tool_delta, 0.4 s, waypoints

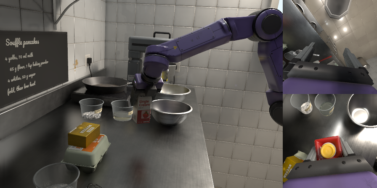R 15 252 812, -19 84 52, 94 0 34, 58. L 317 69 362, 0 100 0, 57 0 -82, 94. Camera 1320, 2 27 96, 100 -6 0

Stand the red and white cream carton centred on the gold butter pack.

R511463461512500481494 L500501500500500500500
